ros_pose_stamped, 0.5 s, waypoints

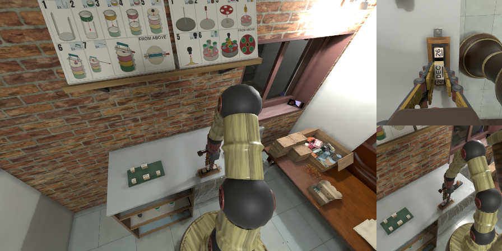R 409 -270 78, 0 0 -100, -97 24 0, 21. Camera 45 143 952, 60 -40 -69, -55 -83 0
pose: {position: {x: 0.4094, y: -0.2700, z: 0.0783}, orientation: {x: -0.616, y: 0.788, z: -0.001, w: 0.001}}
gripper: {position: 0.0212}

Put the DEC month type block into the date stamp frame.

pose: {position: {x: 0.4094, y: -0.2705, z: 0.0708}, orientation: {x: -0.616, y: 0.788, z: -0.001, w: 0.001}}
gripper: {position: 0.0154}
